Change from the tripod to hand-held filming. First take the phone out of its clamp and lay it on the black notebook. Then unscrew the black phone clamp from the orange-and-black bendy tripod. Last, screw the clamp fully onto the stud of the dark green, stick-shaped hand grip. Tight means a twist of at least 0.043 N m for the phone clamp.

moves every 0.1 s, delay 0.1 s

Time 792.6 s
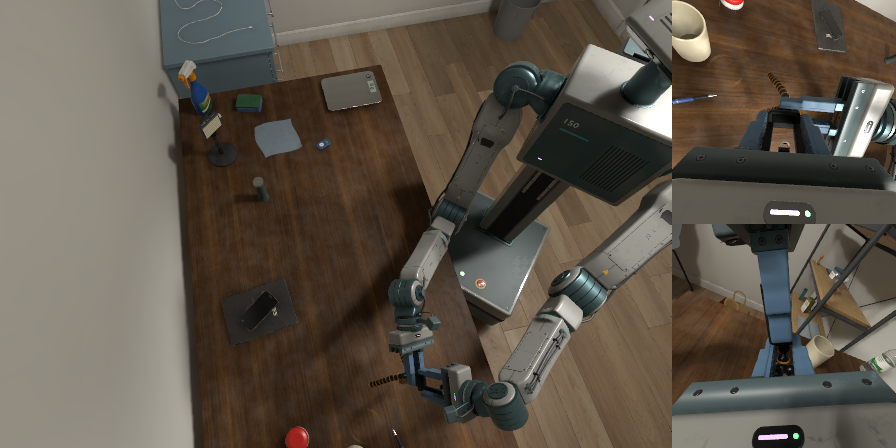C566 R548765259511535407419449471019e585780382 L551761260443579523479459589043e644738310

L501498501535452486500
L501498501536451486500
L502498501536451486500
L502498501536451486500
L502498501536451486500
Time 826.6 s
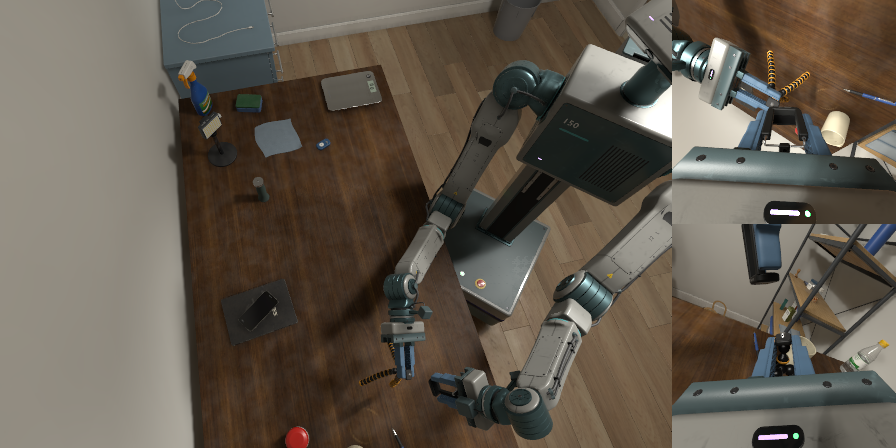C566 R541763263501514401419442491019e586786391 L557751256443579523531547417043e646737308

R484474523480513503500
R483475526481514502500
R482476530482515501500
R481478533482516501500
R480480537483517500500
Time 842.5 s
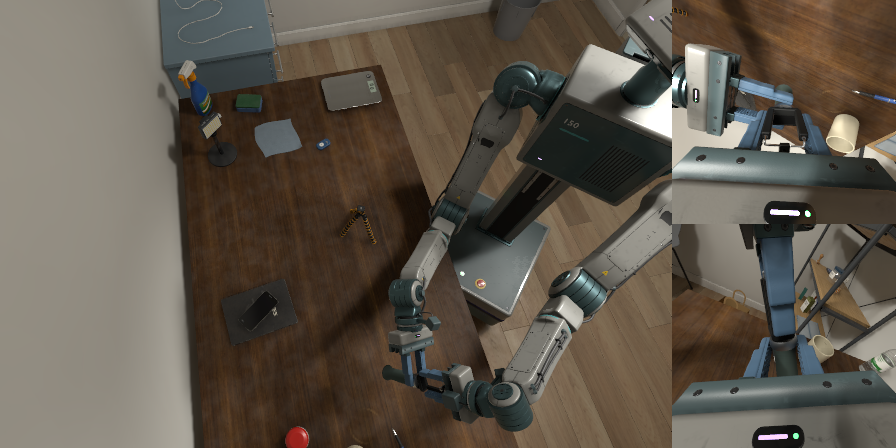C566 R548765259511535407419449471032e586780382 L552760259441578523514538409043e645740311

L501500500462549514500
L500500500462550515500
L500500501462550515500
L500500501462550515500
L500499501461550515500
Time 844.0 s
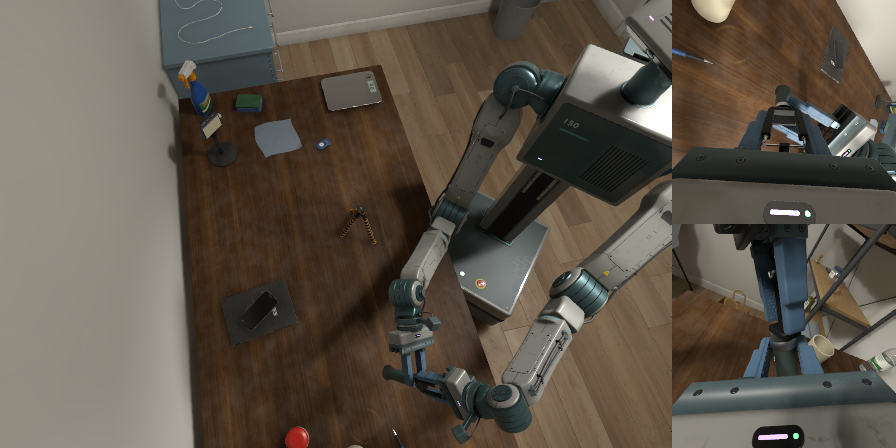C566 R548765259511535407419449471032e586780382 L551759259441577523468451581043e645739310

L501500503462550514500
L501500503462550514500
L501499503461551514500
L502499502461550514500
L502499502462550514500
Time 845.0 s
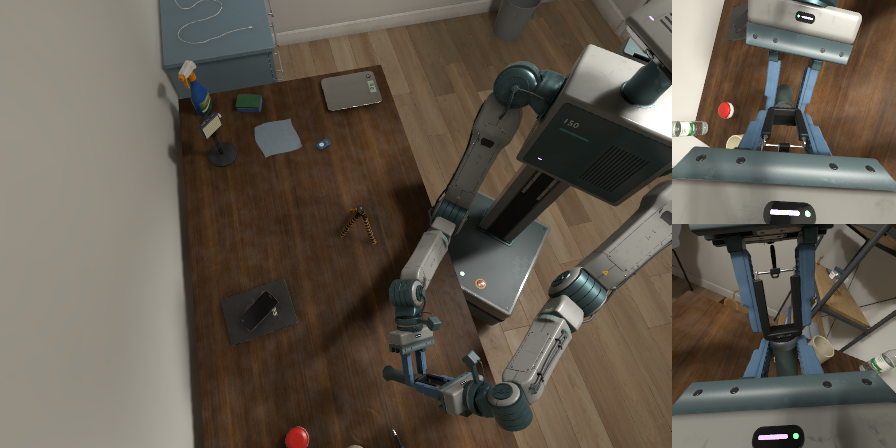C566 R548765259511535407419449471032e586780382 L552759259441578523581555520043e645740311

L504497500462550514500
L504497500464547514500
L504497500475533510500
L503497500487518505500
L503497500
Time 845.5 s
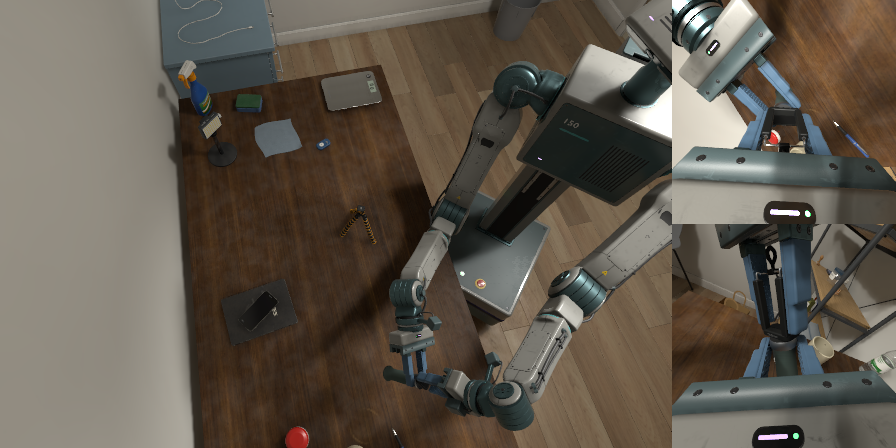C566 R548765259511535407419449471032e586780381 L552759259441577523561561449043e645740311

hold
hold
L501498501500500500500
hold
hold
L502498501
L501498501
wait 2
L502498501
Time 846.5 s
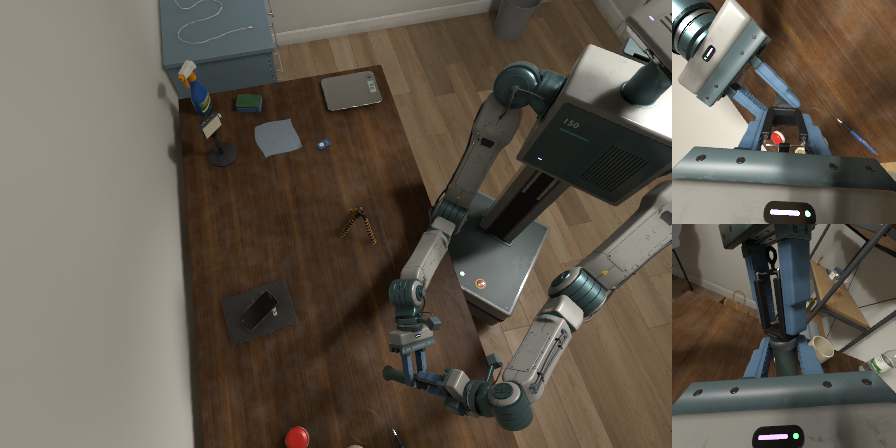C566 R548765259511535407419449471032e586780382 L552759259441578523560561447043e645740311

L502498501500500500520
hold
hold
hold
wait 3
L502498501508489497500
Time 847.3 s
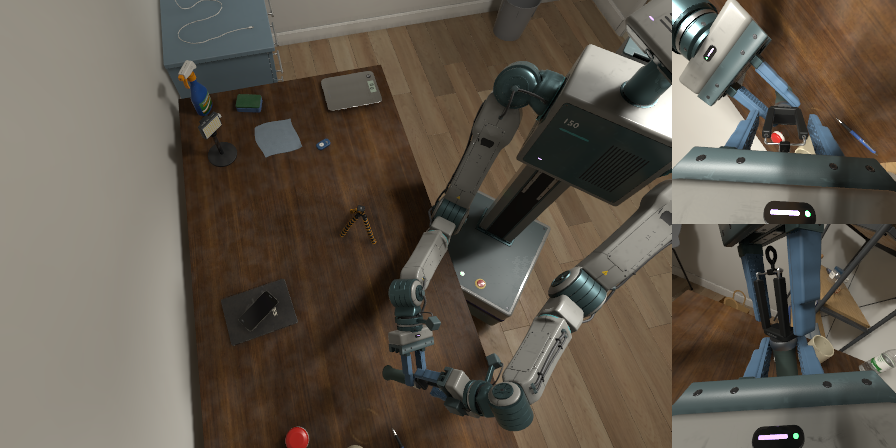C566 R548765259511535407419449471032e586780382 L552759259441578523560561448063e645740311

L503497500521472492500
L503497500532458488500
L502498500537452486500
L501498501538450485500
L501499501538450485500
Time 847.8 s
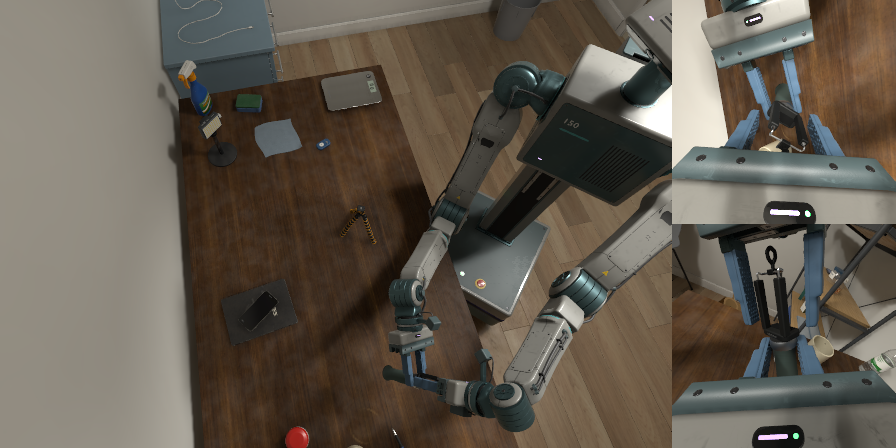C566 R548765259511535407419449471032e586780382 L552759259441578523580559506063e645740310

L501499501538450485500
L501499501538450485500
L501499501538449485500
L501498501538449485500
L501498501538450486500
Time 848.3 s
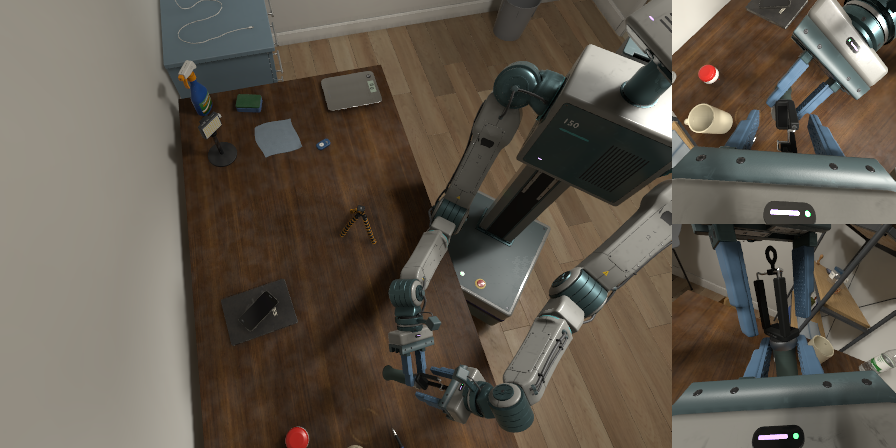C566 R548765259511535407419449471032e586780382 L552759259442578523552515584063e645739310

L501498501538450486500
L501499501538450485500
L501499501538450485500
L500499501538450485500
L500499501538450486500
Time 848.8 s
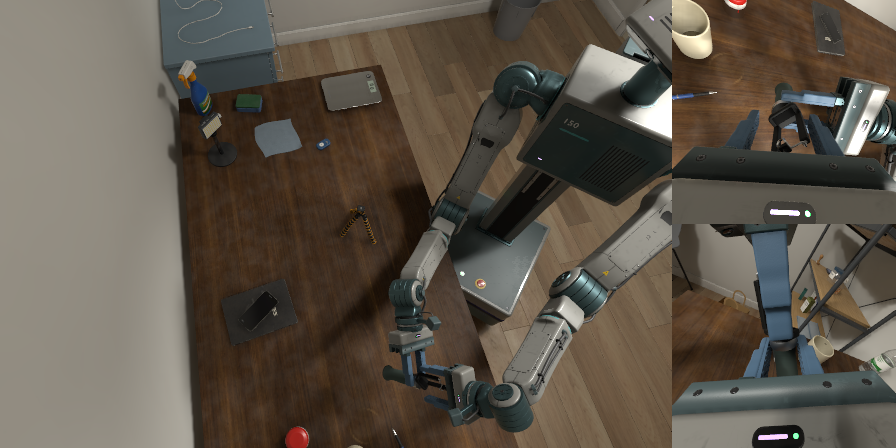C566 R548765259511535407419449471032e586780382 L552759259441578523478457588063e645739310

L501498501530460489500
L501498501518476493500
hold
L501499501502498499460
L502499501500500500460
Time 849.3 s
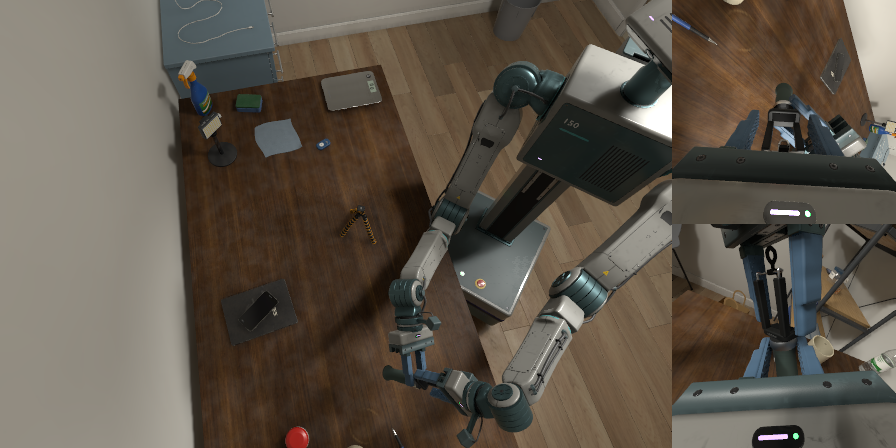C566 R548765259511535407419449471032e586780382 L552759259441578523440439551063e645739310

L502498501500500501460
hold
hold
L501499501499500500460
L501499501499501500490
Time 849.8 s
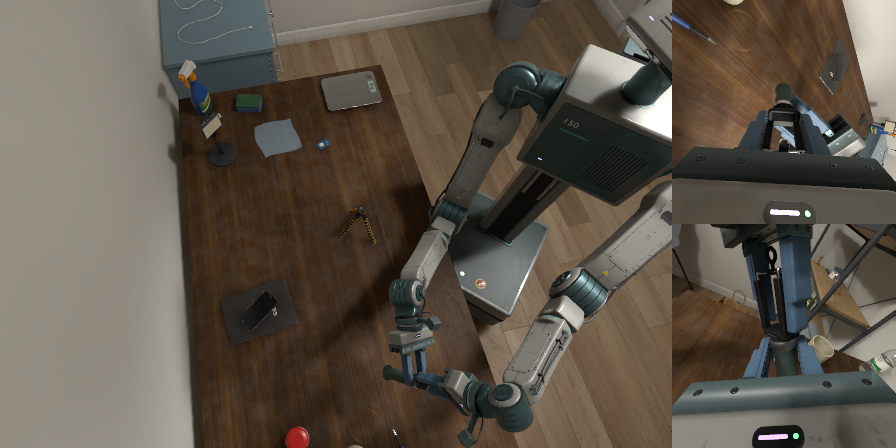C566 R548765259511535407419449471032e586780382 L552759259441577523440439551043e645739310

L501499501492511503490
L501499501480527508490
L502498501469541512500
L502498501463548514500
L501498501462550514500
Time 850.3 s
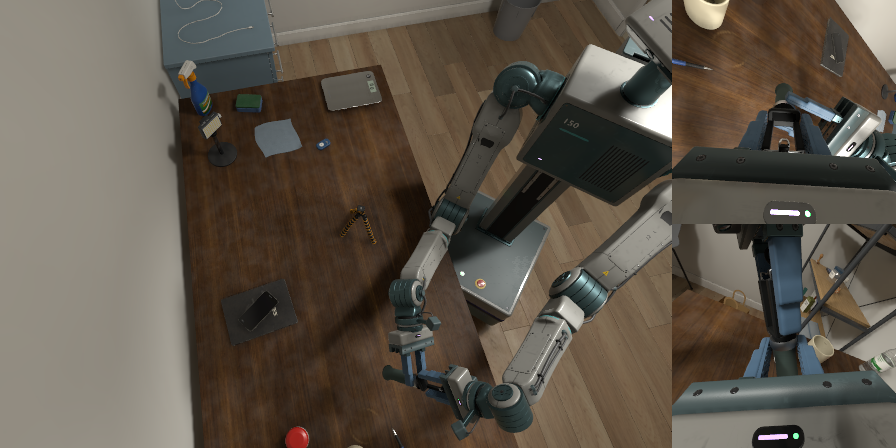C566 R548765259511535407419449471032e586780382 L552759259441577523475455586043e645739310

L501499501462550515500
L501499501462550515500
L502499501462550515500
L502499501462550514500
L502499501462551514500
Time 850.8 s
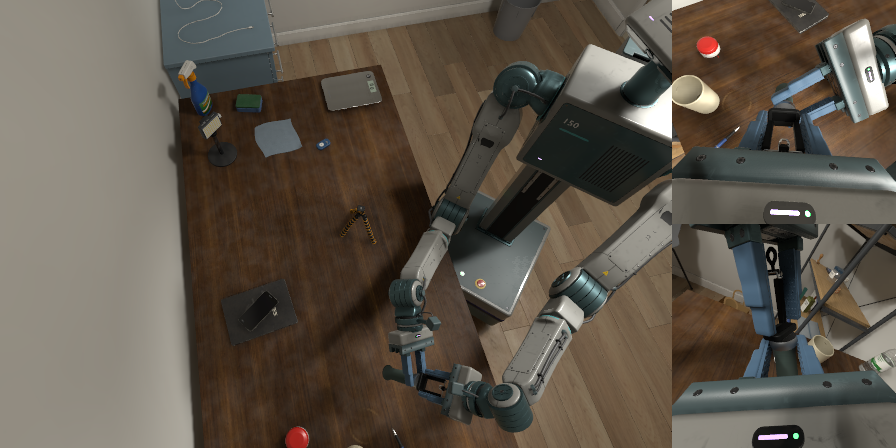C566 R548765259511535407419449471032e586780382 L552760259441577523549512586043e645739310

L501499501462551514500
L501499501462551515500
L502499501462550515500
L502499501462550514500
L502499501461550514500
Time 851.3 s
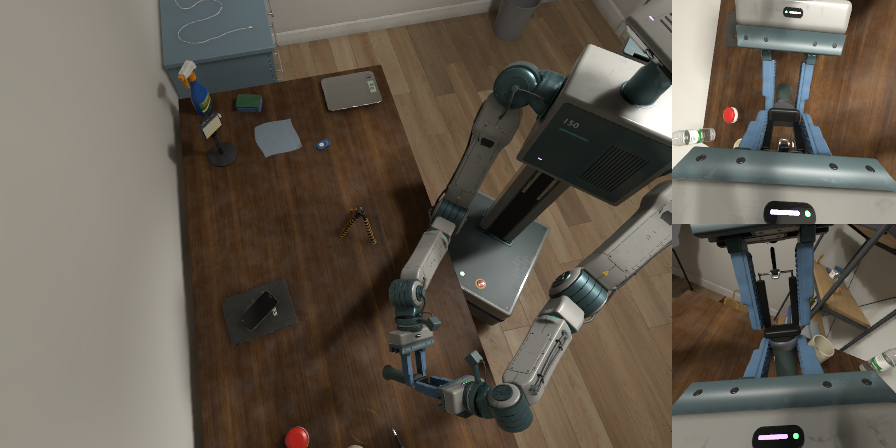C566 R548765259511536407419449471032e586780382 L552760259441577523581556520043e645739310

L502499502461551514500
L501499502469540511500
L501499501482524506500
hold
L502499501
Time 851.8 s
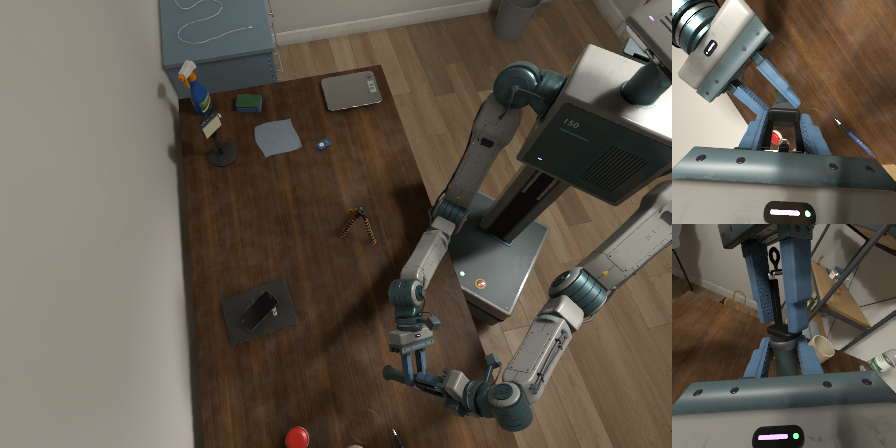C566 R548765259511535407419449471032e586780382 L552760259441577523561561449043e645740311

hold
L502499501500500499520
hold
hold
hold
hold
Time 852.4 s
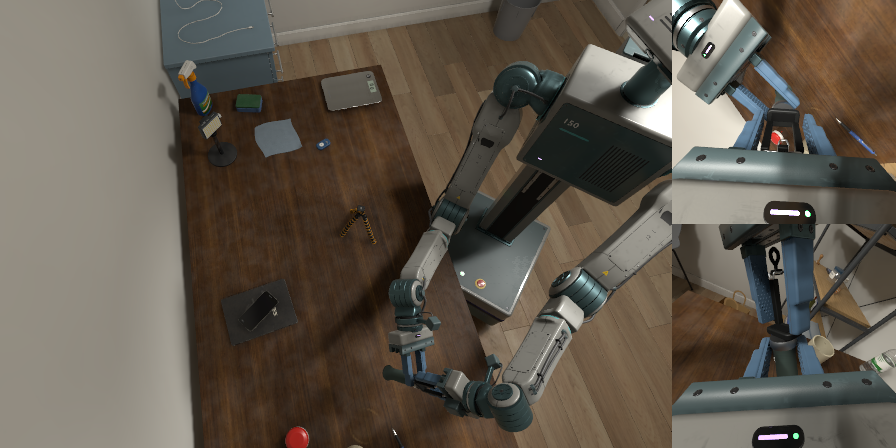C566 R548765259511535407419449471032e586780382 L552760259441578523561561449061e645739310

L501497502508490497500
L501497502521473492500
L501498501532459488500
L502498501537452486500
L502498501538450486500
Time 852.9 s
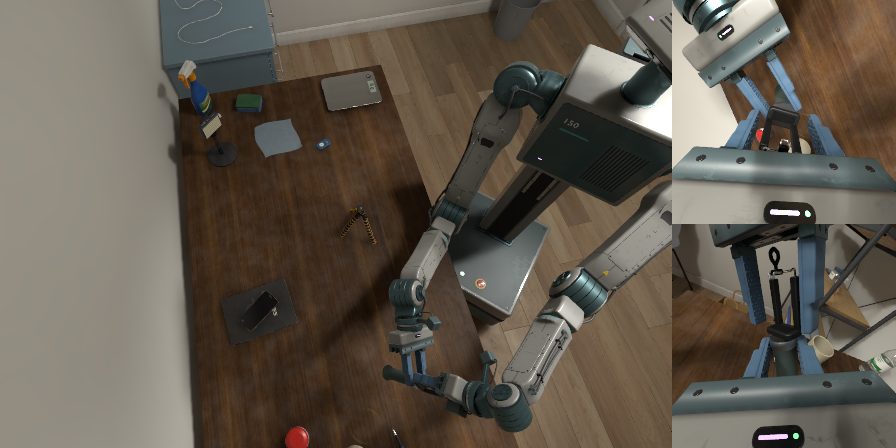C566 R548765259511535407419449471032e586780382 L552760259442578524577562487063e645739310

L502498501538450485500
L501498501538450485500
L501498501538450485500
L501499501538449485500
L501499501538449485500
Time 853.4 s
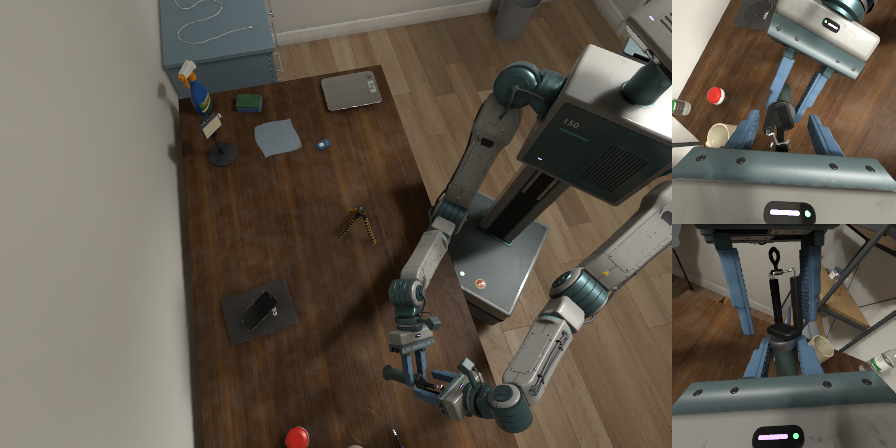C566 R548765259511535407419449471032e586780382 L552760259441577524563526573063e645739310

L501498501538450486500
L501498501538450486500
L502498501539450486500
L502499501539450485500
L502498501539450485500
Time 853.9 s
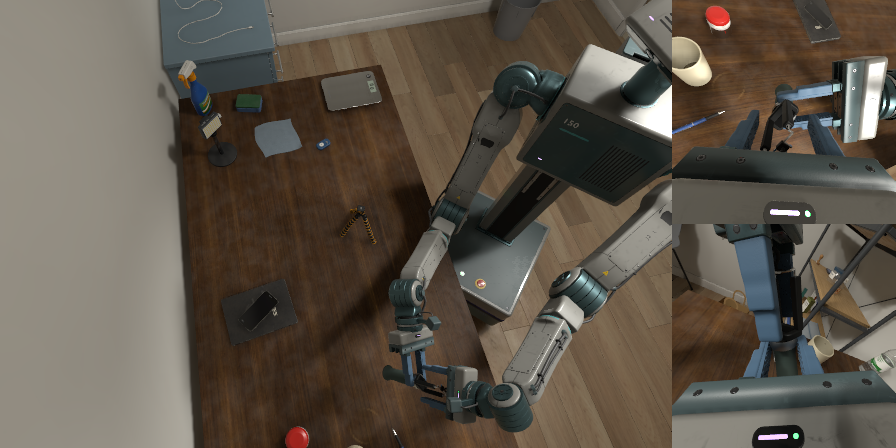C566 R548765259511535407419449471032e586780382 L552760259440577523493466594063e645740310

L501498501538450485500
L501498501530460489500
L501498501517476494500
L501499501507491498500
L501499501502498500460
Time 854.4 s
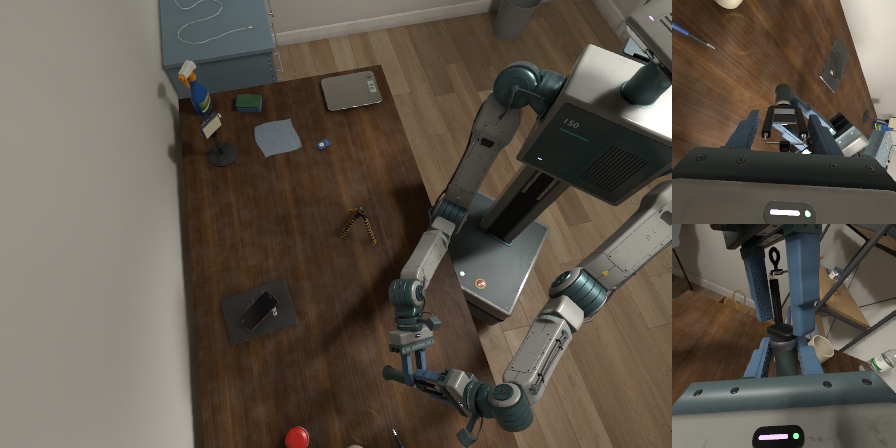C566 R548765259511535407419449471032e586780382 L552760259440577523441439553063e645740310

L502499501500500500460
L502498501500500500460
hold
hold
L501498501500500500460
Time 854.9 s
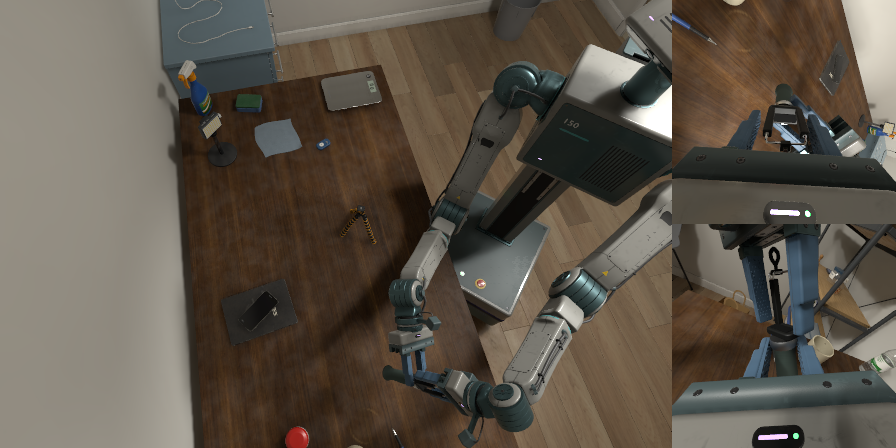C566 R548765259511535407419449471032e586780382 L552760259440577523440438551043e645740310

L501499501499501500490
L501499501491511503490
L501499501479527508490
L502499501469541512500
L502499501463548514500
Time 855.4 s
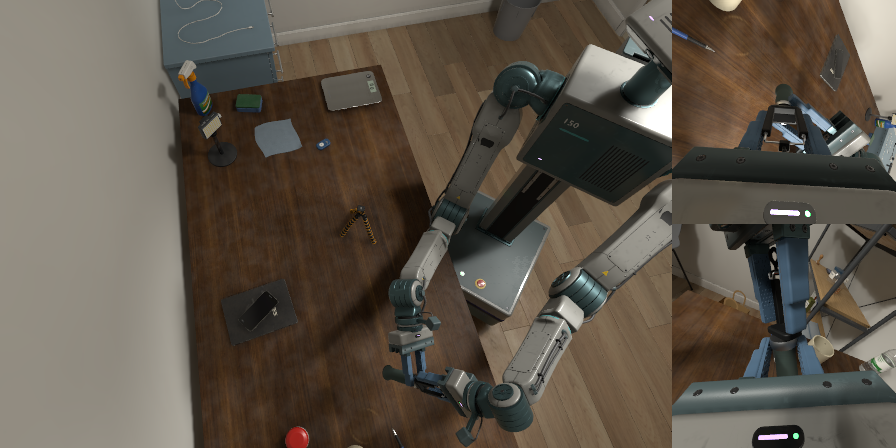C566 R548765259511535407419449471032e586780382 L552760259440577523449442563043e645740310

L502499501462550514500
L502499501461550514500
L501499501462550514500
L502499501461550514500
L502499501461550514500
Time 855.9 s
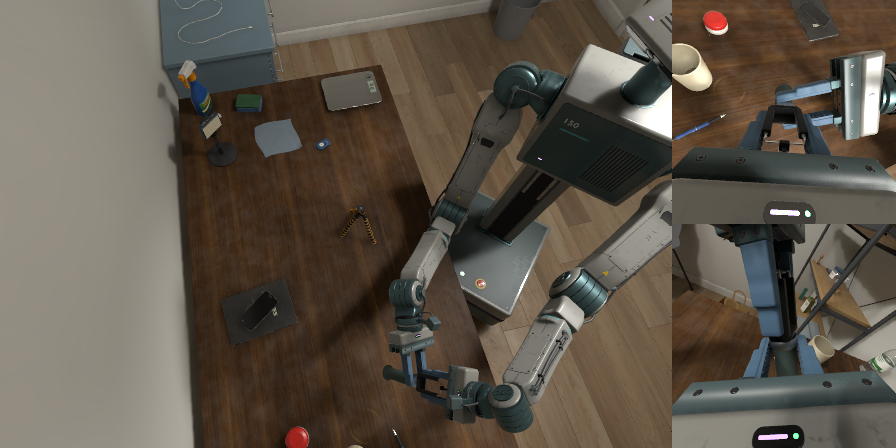C566 R548765259511535407419449471032e586780382 L552760259440577523521487597043e645740310

L502499501461550514500
L502499501461550514500
L502499501461550514500
L502499501461550514500
L502499501461550514500
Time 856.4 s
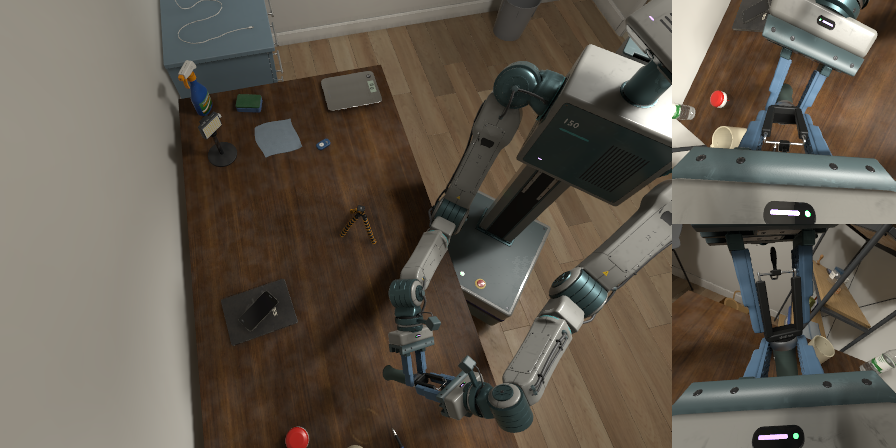C566 R548765259511535407419449471032e586780382 L552760259441577523578549538043e645739310

L502499501461550514500
L502499501461550514500
L502499501469540511500
L502499501482524506500
hold
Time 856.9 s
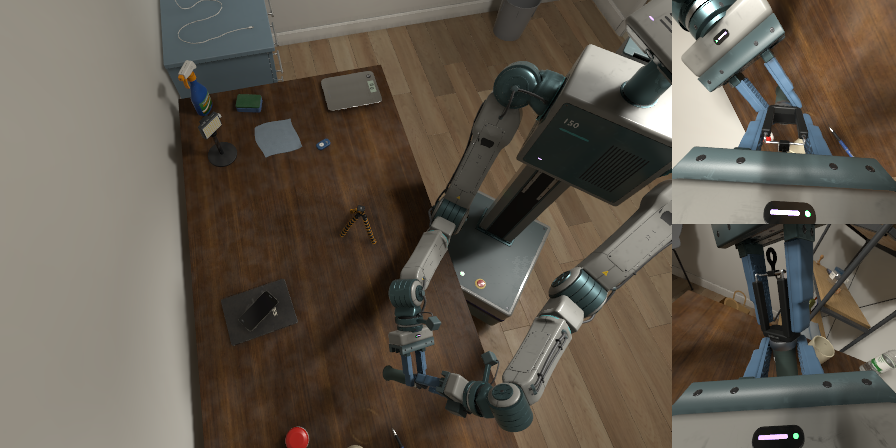C566 R548765259511535407419449471032e586780382 L552760259441577523563562453043e645739310

L502499501498502500500
hold
hold
L502499501500500499520
hold
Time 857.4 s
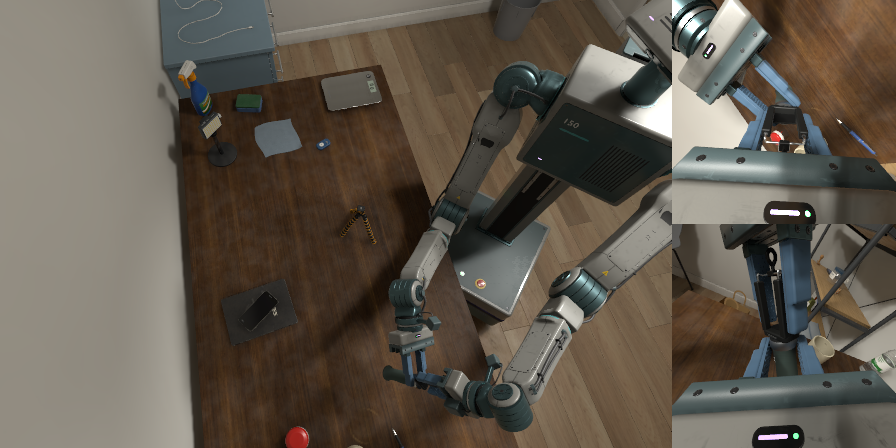C566 R548765259511535407419449471032e586780382 L552760259441577523560561449043e645739310

hold
hold
hold
hold
L501498501500499500500
L501498501508489497500
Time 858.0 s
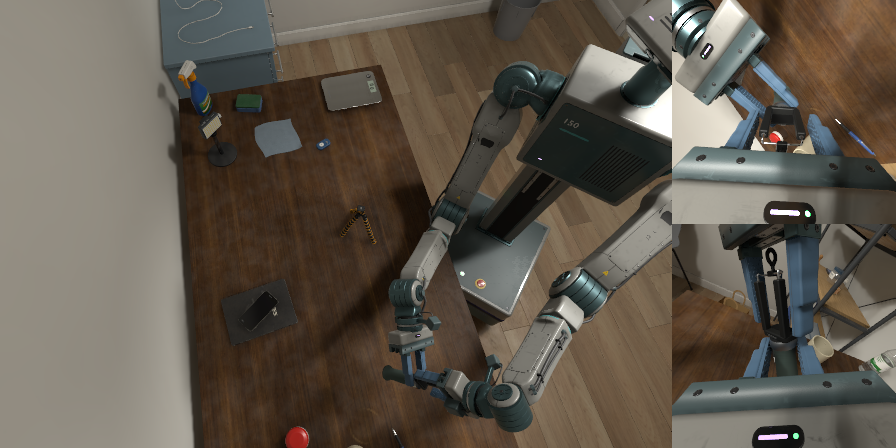C566 R548765259511535407419449471032e586780382 L552760259442578523561561449063e645739310

L501498501520473492500
L501498501531459488500
L501498501537452486500
R501498501 L501498501538450486500
L501498501538450485500
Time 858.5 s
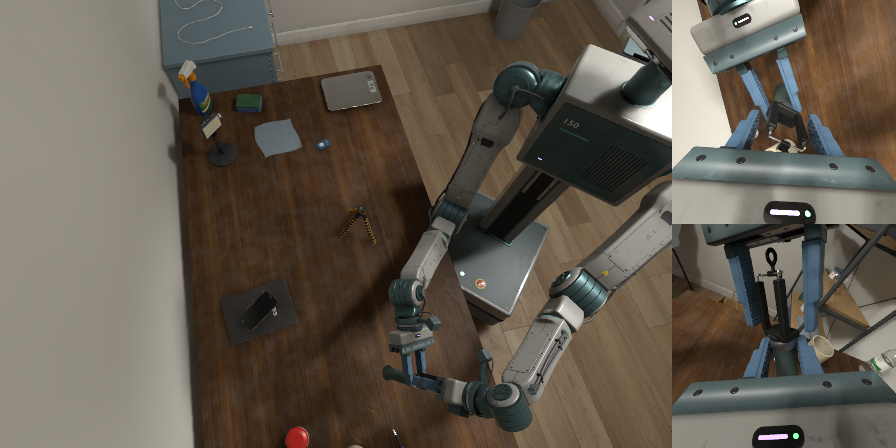C566 R548765259511535407419449471032e586780382 L552760259442578523581559506063e645739310

L502498501538450485500
L501498501539450485500
L501498501539449486500
L501499501538450486500
L502499501538450485500
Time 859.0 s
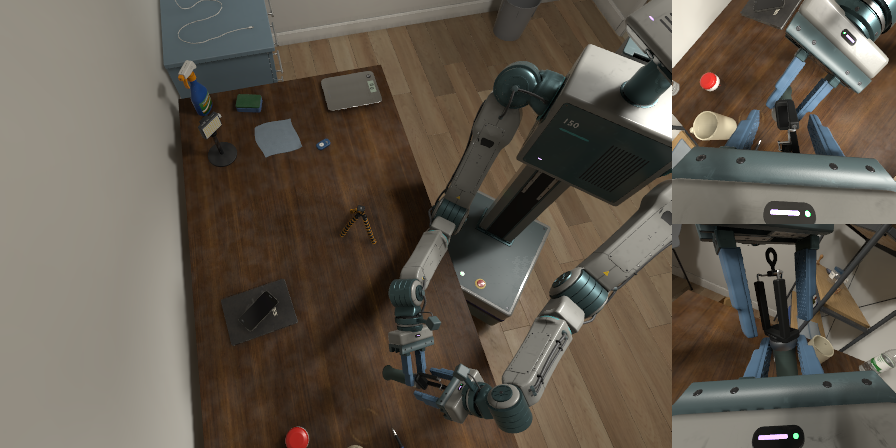C566 R548765259511535407419449471032e586780382 L552760259441577524552514584063e645739310

L502498501538450485500
L501498501539450485500
L501498501539450485500
L501498501539450486500
L502498501538450485500
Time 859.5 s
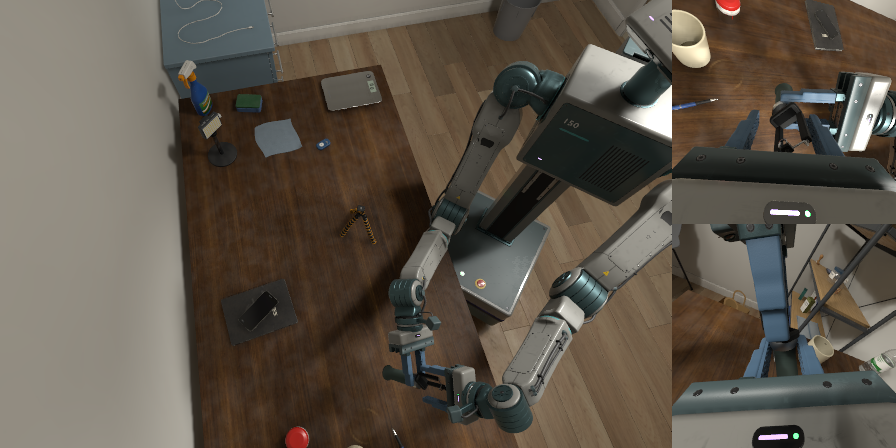C566 R548765259511535407419449471032e586780382 L552760259441577524478456587063e645739310

L502499501530460488500
L501498501518477493500
L501498502507491498500
L501498501501498500460
L502499501500500500460
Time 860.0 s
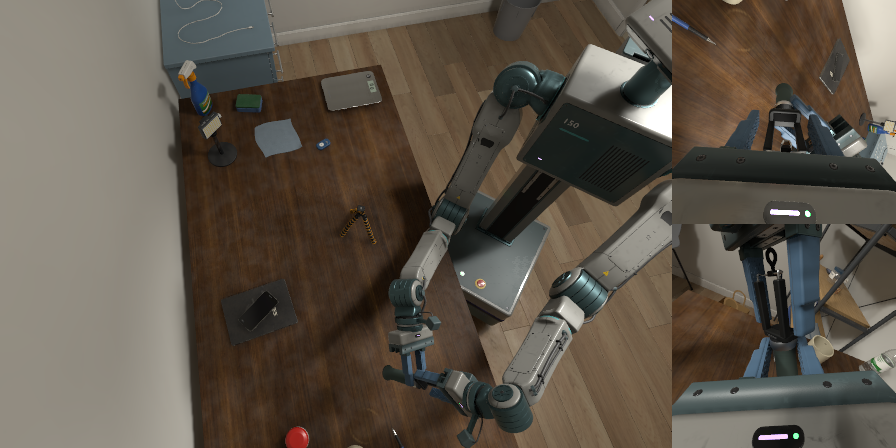C566 R548765259511535407419449471032e586780382 L552760259440577524440438551063e645739310

L501499501500500500460
hold
L501498501
L502498501499500500460
L502498501499500500490
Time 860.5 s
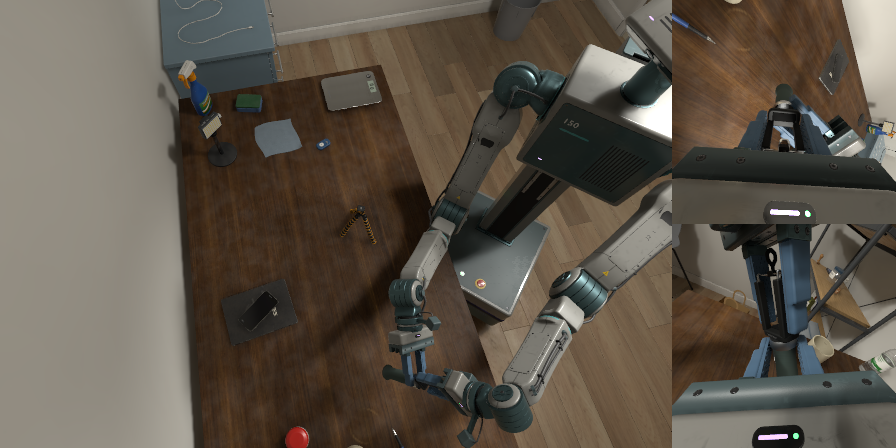C566 R548765259511535407419449471032e586780382 L552760259440577524440438550043e645740310

L502499501492511503490
L501499501479527508490
L502499501468541512500
L502499501463548514500
L502499501462550514500
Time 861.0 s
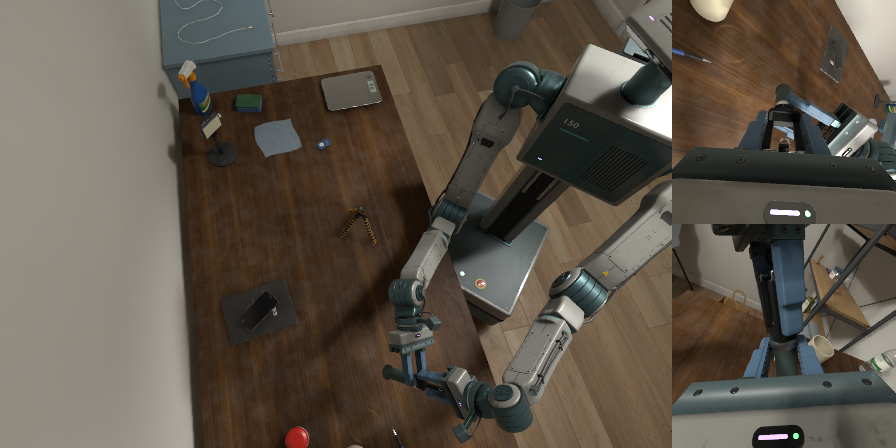C566 R548765259511535407419449471032e586780382 L552760259440577523461447575043e645740310

L502499501462550514500
L502499501462550514500
L502499501461550514500
L502499501461550514500
L502499501461550514500
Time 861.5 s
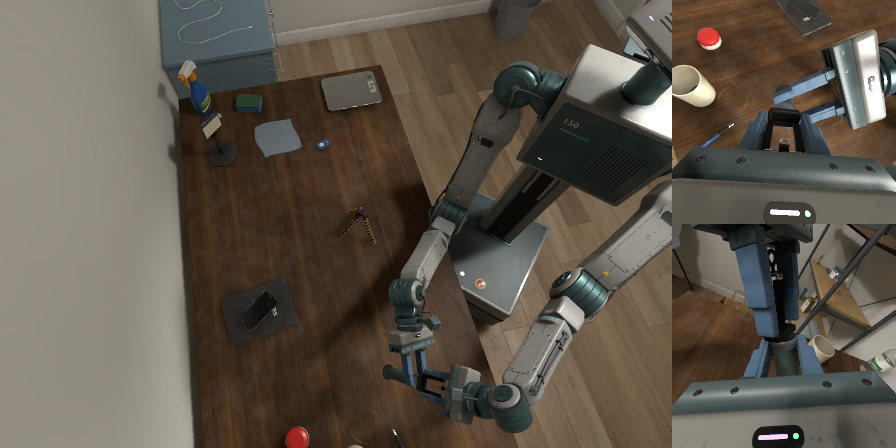C566 R548765259511535407419449471032e586780382 L552760259441577524536499593043e645739310

L502499501461550514500
L502499501461551514500
L502499501461550514500
L502499501461550514500
L502499501461550514500
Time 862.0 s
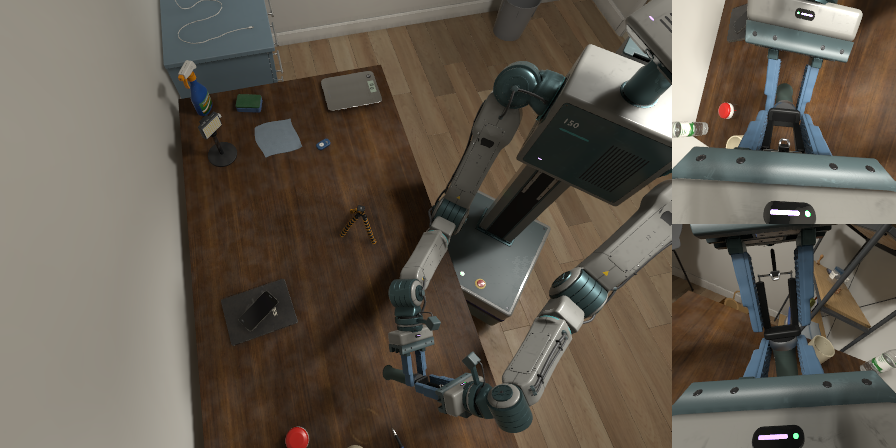C566 R548765259511535407419449471032e586780382 L551760259441577523580553529043e645739310

L502499501461550514500
L502499501469540511500
L503499501482523506500
hold
L503499501498502500500
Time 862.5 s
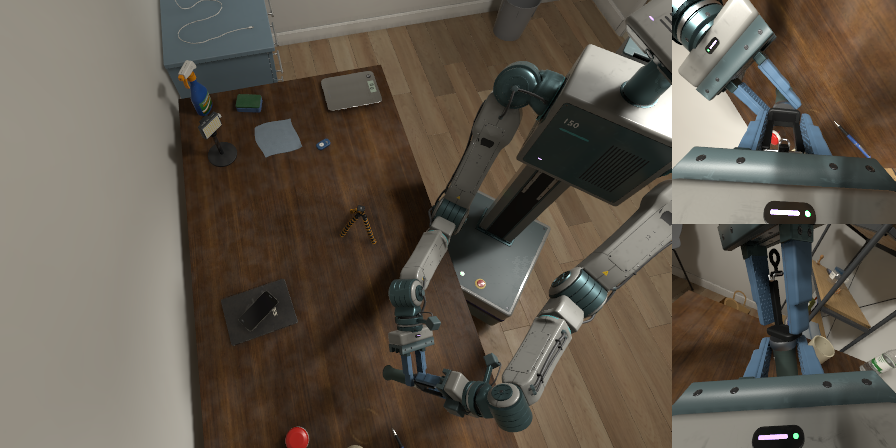C566 R548765259512535407419449471032e586780382 L551760259441577523561562450043e645740310

hold
hold
L501498501500500500500
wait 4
L502498501500500500500
hold
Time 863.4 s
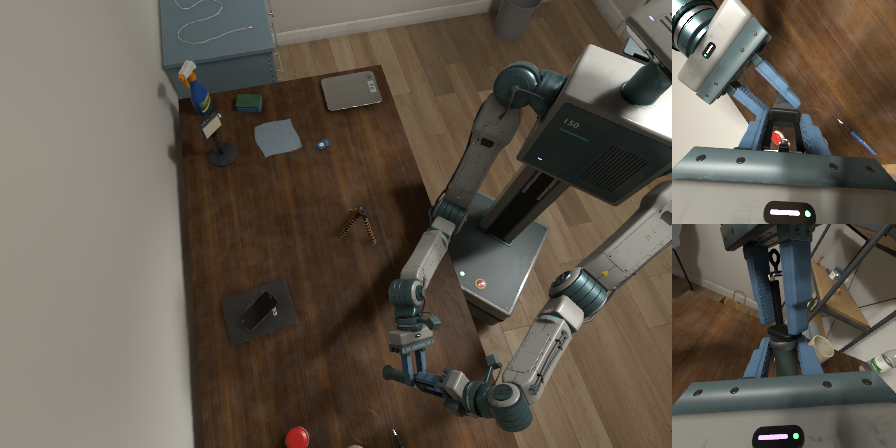C566 R548765259511535407419449471032e586780382 L551760259440577523560562449043e645739310

hold
hold
L502499501500500500520
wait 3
L501498501
hold
L501498501504495498500
